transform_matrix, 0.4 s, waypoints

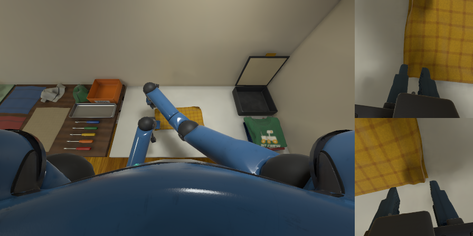R 558 151 68, 13 0 -99, 0 100 0, 50. L 413 149 66, 39 -1 -92, -1 -100 1, 21. Base. Head 0 63. Camera 94 0 796, 45 0 -89, 0 -100 0
right matrix: -0.992 -0.005 0.126 0.558 -0.005 1.000 0.001 0.151 -0.126 0.001 -0.992 0.068; gripper: 0.050
left matrix: 0.922 -0.006 0.387 0.413 -0.004 -1.000 -0.008 0.149 0.387 0.006 -0.922 0.066; gripper: 0.021
base: 0.000 0.000 0.000
head: 0.003 1.098

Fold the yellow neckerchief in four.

right matrix: -0.992 -0.006 0.125 0.558 -0.006 1.000 0.001 0.151 -0.125 0.000 -0.992 0.068
left matrix: 0.922 -0.007 0.387 0.413 -0.004 -1.000 -0.008 0.149 0.387 0.006 -0.922 0.066
base: 0.001 -0.034 0.000
